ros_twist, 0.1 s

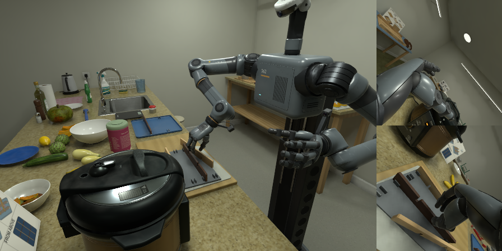R 465 -61 112, 8 -26 -96, 99 15 4, 23, tips 17 27 124, 25 66 125, 6 66 125, -13 40 66. L 403 367 351, 90 -39 17, -39 -92 -6, 96, tips 17 13 122, 29 -106 123, 6 -107 125, -18 -107 121. Base. Camera 778 748 598, -29 -87 -39, -94 33 -2

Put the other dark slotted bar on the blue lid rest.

right_twist: {linear: {x: 0.056, y: -0.024, z: 0.007}, angular: {x: -0.47, y: -0.06, z: -0.19}}
right_gripper: {position: 0.023}
right_thumb: {thumb_x: 0.000, thumb_y: 0.000, thumb_z: 0.000}
right_index: {index_x: 0.000, index_y: 0.000, index_z: 0.000}
right_middle: {middle_x: 0.000, middle_y: 0.000, middle_z: 0.000}
right_ring: {ring_x: 0.000, ring_y: 0.000, ring_z: 0.000}
left_twist: {linear: {x: 0.000, y: 0.000, z: 0.000}, angular: {x: 0.00, y: 0.00, z: 0.00}}
left_gripper: {position: 0.096}
left_thumb: {thumb_x: 0.000, thumb_y: 0.000, thumb_z: 0.000}
left_index: {index_x: 0.000, index_y: 0.000, index_z: 0.000}
left_middle: {middle_x: 0.000, middle_y: 0.000, middle_z: 0.000}
left_ring: {ring_x: 0.000, ring_y: 0.000, ring_z: 0.000}
cmd_vel: {linear: {x: 0.000, y: 0.000}, angular: {z: 0.00}}
